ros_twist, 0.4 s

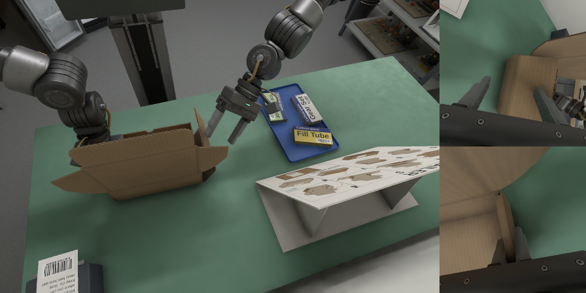R 579 -115 28, 41 -1 -91, 0 -100 1, 9. L 559 185 107, 44 -59 -68, -1 -75 66, 78. Base. Camera 872 77 629, -47 16 -87, 25 97 4

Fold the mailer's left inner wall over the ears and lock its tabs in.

right_twist: {linear: {x: 0.000, y: 0.000, z: 0.000}, angular: {x: 0.00, y: 0.00, z: 0.00}}
right_gripper: {position: 0.006}
left_twist: {linear: {x: 0.008, y: -0.161, z: -0.024}, angular: {x: 0.06, y: -0.01, z: -0.01}}
left_gripper: {position: 0.078}
cmd_vel: {linear: {x: 0.000, y: 0.000}, angular: {z: 0.000}}
